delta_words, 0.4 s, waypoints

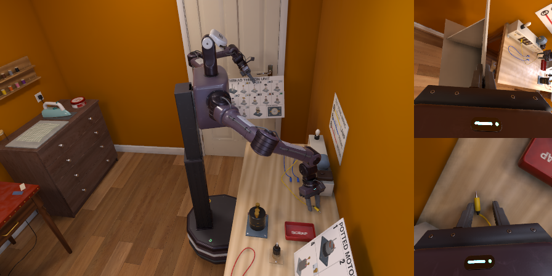R 416 1074 894, 13 94 -32, -92 -1 -40, 38. L 259 793 1840, 48 74 -47, -8 -50 -86, 3. Base. Camera 1095, -6 56 83, 99 11 0

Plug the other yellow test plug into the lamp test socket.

R right 1 down 6 tipaway 0 close 38 L up 1 tipaway 0 close 3 B500500500
